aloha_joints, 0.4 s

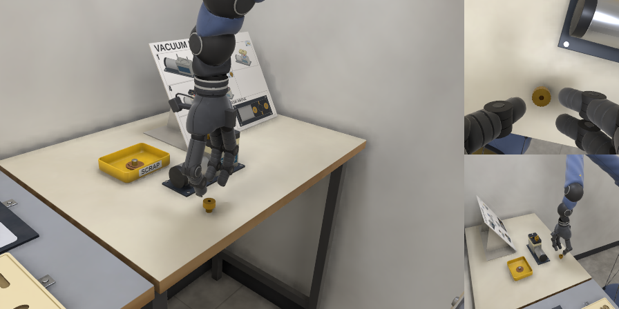R joints 130 16 -127 117 -52 24 -110, 648 -8 73, 1 -1 -100, 45 -89 1, 32, tips 0 -28 177, 15 27 178, -15 26 178. Torso joints 566. Base. Camera 71 351 444, 74 -53 -42, -56 -83 5
[2.277, 0.271, -2.214, 2.047, -0.908, 0.411, -1.916, 0.21, 0.000, -0.028, 0.177, 0.015, 0.027, 0.178, -0.015, 0.026, 0.178, 0.566, 0.000, 0.000, 0.000]

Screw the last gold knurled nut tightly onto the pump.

[2.266, 0.265, -2.216, 2.051, -0.902, 0.402, -1.933, 0.21, 0.000, -0.028, 0.177, 0.015, 0.027, 0.178, -0.015, 0.027, 0.178, 0.566, 0.000, 0.000, 0.000]
